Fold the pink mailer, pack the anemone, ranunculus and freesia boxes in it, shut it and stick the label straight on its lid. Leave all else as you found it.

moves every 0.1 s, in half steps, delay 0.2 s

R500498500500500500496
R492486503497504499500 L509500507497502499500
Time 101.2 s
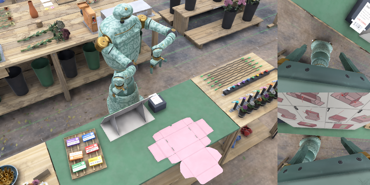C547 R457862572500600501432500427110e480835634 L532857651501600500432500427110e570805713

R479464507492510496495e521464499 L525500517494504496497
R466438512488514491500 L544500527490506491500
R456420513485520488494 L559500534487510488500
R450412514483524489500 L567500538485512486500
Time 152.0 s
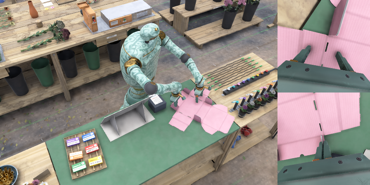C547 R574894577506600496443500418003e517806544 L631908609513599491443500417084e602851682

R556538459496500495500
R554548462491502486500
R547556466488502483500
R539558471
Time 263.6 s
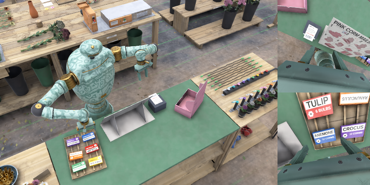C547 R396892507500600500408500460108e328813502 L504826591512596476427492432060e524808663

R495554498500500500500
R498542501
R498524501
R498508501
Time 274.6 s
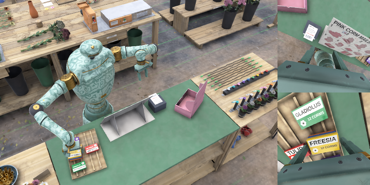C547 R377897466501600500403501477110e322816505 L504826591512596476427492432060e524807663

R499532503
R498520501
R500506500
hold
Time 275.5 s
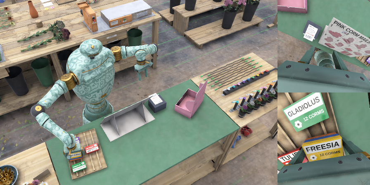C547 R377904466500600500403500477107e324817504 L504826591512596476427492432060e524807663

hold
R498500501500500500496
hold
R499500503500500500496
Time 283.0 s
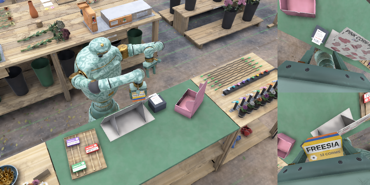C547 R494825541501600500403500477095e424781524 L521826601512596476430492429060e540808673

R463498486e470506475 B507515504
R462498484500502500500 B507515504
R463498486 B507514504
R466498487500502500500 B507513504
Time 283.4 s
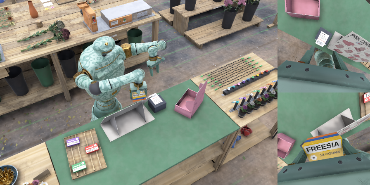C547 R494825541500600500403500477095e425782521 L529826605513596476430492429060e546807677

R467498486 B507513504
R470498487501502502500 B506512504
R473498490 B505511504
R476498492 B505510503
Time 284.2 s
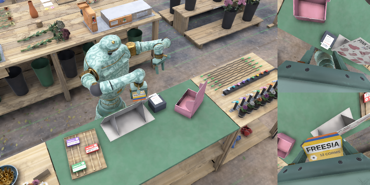C547 R495825541500600500403500477095e426782519 L539827611513596477432492427060e555807683

R491498499 B501503501
hold
R496498501
R496500499 B500501500
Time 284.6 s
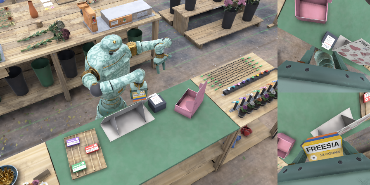C547 R495825541500600500403500477095e427782519 L540826612513596477432492427060e556807684

R495498498
R496498499 B501502501
R493498498 B502502501
R492498496 B502503501
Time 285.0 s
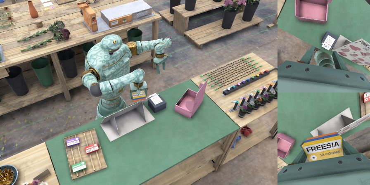C547 R494825541500600500403500477095e426782519 L541826612513596477432492427060e556807684

R490498497 B502504501
R489498498500502500500 B502504501
R489498498 B502504501
R487498494 B502505502
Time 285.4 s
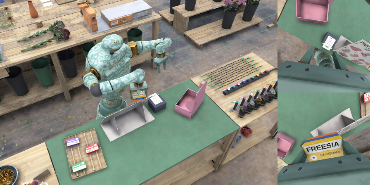C547 R494825541500600500403500477095e427782519 L542826613513596477432492427060e558807685

R485498493 B503506502
R483498495 B504506502
R483498495 B504507502
R482498491500502500500 B503507502
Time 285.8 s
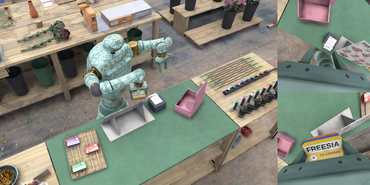C547 R495825541500600500403500477095e427782518 L545826614513596477433492426060e560807687

R480498492 B503507502
R479498495 B504508502
R478498493 B505508502
R480500490 B504509503
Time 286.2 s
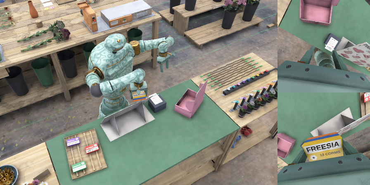C547 R494825541500600500403500477095e427783518 L548826616514596477433492426060e563807689

R478500491500502500500 B504509503
R474498492 B505509503
R476496492 B505509503
R476498487 B505509503
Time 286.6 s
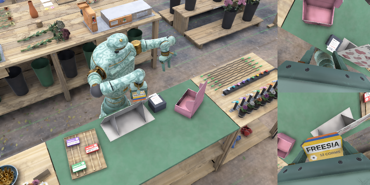C547 R494825542500600500403500477095e427783518 L552826619514596477434492425060e566807692

R476498492 B505510503
R474498492500502500500 B505510503
R476498492 B505510503
R475498490 B505510503
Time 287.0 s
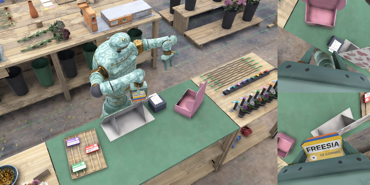C547 R495825541500600500403500477095e427784519 L557826622514596477435492425060e570807695

R473498489 B505510503
R473498490500502500500 B505510503
R475498490 B505510503
R475500490 B505510503
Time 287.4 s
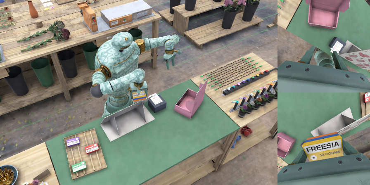C547 R495825541500600500403500477095e427785520 L561826625514596477435492424060e574807698

R475500490501502502500 B505510503
R473498490 B505510503
R476498492 B505510503
R475498490 B505510503
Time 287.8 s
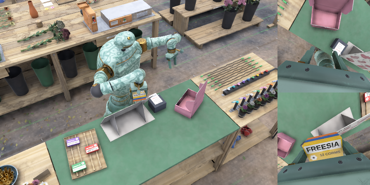C547 R495825541500600500403500477095e427786521 L566826628514596477436492424060e578807701

R476498492 B505509503
R476498492500502500500 B505509503
R478498491 B504509502
R480498490 B504509502
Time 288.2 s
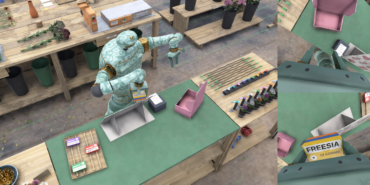C547 R495825542500600500403500477095e427787522 L570826631515596478437492423060e581807704

R480498492 B504508502
R480498492 B504507503
R480498492500502500500 B504507502
R481498494 B504507502
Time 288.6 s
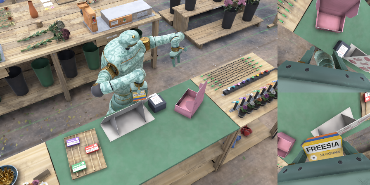C547 R495825541500600500403500477095e427788523 L574826633515596478437492423060e585807707

R483498495 B503507502
R485498495 B503506502
R486498496 B503505502
R485500495 B503505502
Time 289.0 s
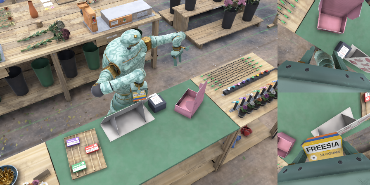C547 R495825542500600500403500477095e427789525 L577826635515596478437492422060e587807709

R488500496 B502504501
R490498497 B502504501
R490498497500502500500 B501503501
R492498496 B501503501
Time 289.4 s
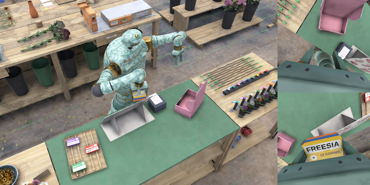C547 R495825542500600500403500476095e427790525 L579826636515596478438492422060e589807710

R495498498 B501502501
R496498499 B501502500
hold
hold
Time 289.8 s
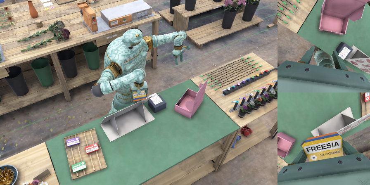C547 R495825542500600500403500477095e427790526 L580826637515596478438492422060e590807711

R496498499 B501501501
R490498497 B502503501
R488498496 B502505502
R483498495 B503507502
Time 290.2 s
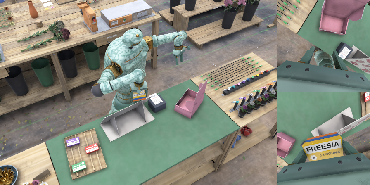C547 R495825541500600500403500477095e427791526 L580826638515596478438492422060e590807711

R476498493 B504508503
R473498489500502500500 B506510503
R472500487 B506512503
R470498487 B507513504
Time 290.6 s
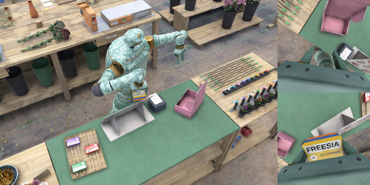C547 R495825541500600500403500477095e427792528 L584826640515596478439492421060e593807714

R466498489498502501500 B507513504
R463498486 B507514504
R464498483500502500500 B507515504
R466498487 B507515505
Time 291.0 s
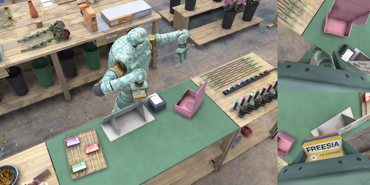C547 R495825541500600500403500477095e428796531 L590826644515596478440492421060e598807718

R466498489 B507514505
R467498486500502500500 B507513504
R469500485 B506512503
R473500489 B505510503
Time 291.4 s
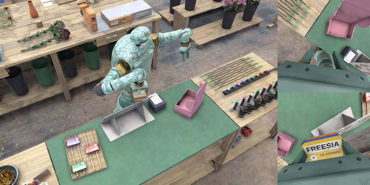C547 R495825542500600500403500477095e429800535 L596826649516596478441492420060e603807723

R476498492 B505509503
R481498494498502501500 B504508502
R488500496 B503506502
R491498499 B502503501
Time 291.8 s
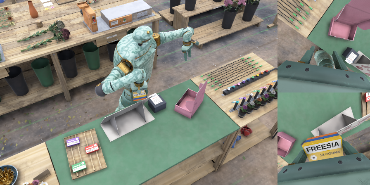C547 R495825542500600500403500477095e431802538 L600826652516596478441492420060e607807726

hold
hold
R499500498
hold
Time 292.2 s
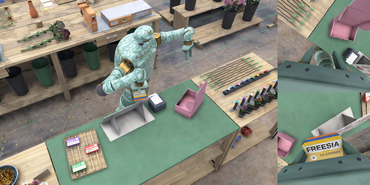C547 R495825542500600500403500477095e431803538 L601826653516596479441492419060e608807727

hold
hold
R524500513500490500500
R550502527500480500500
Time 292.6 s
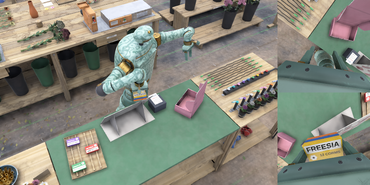C547 R496825542500600500403500477095e431803538 L601826653516596479441492419060e608807727

R574504542500472500500
R589504549500466500500
R595506553502464499500
R598506554501462497500
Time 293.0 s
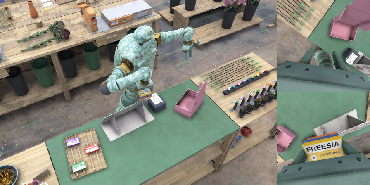C547 R510826549499600499409499459095e443795536 L601826653516596479441492419060e608807727

R598506554501462497500
R598506554501462497500
R597510553501462497500
R595514551501462497500
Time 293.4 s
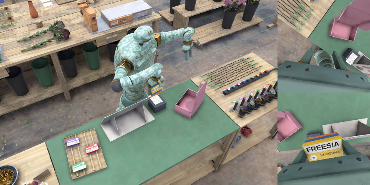C547 R530828560499600500423499436095e464788535 L601826653516596479441492419060e608807727

R591524548500468500500
R589536547500474500500
R586552544499484498500
R580564541
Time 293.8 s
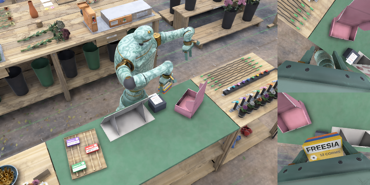C547 R549833570499600500440499420095e485786539 L601826653516596479441492419060e608807727

R573570538
R568576535
R567578534
R567580534
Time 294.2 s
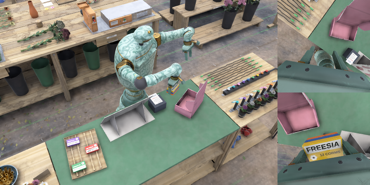C547 R565848578499600500442499419095e502793544 L601826653516596479441492419060e608807727

R567580534
R567580534
R567578534
R569578533
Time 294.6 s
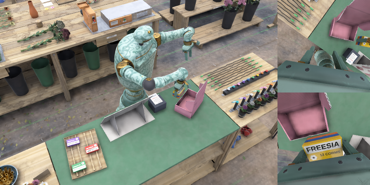C547 R579864585499600500442499419095e516803551 L601826653516596479441492419060e608807727

R575572526
R579564519
R569548509
R554532502
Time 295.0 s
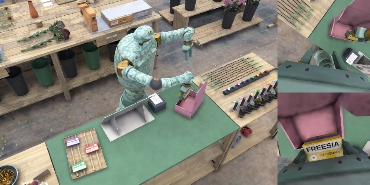C547 R595880591499600500442500419095e529813564 L601826653516596479441492419060e608807727

R532514499
hold
hold
hold
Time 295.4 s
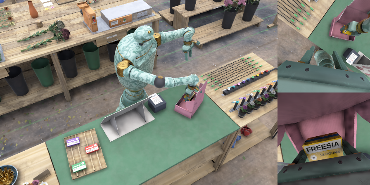C547 R602885592500600500442500419095e533817572 L601826653516596479441492419060e608807727

hold
Re502480506
Re503466509
Re505462513
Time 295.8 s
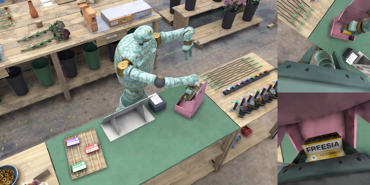C547 R602885592500600500442500419095e534816572 L601826653516596479441492419060e608807727

Re505468513
Re504476511
hold
hold
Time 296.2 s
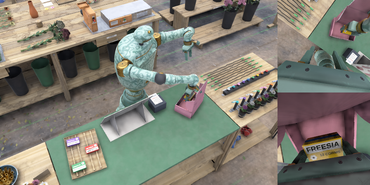C547 R602885592500600500442500419095e535809575 L601826653516596479441492419060e608807727

hold
R499524498
R501550496
R499570498
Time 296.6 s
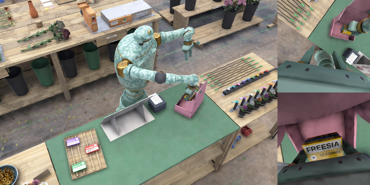C547 R602886591500600500442500419095e535810575 L601826653516596478441492419060e608807727

R500572500
R499564503
R500548500499498498500
R500538500
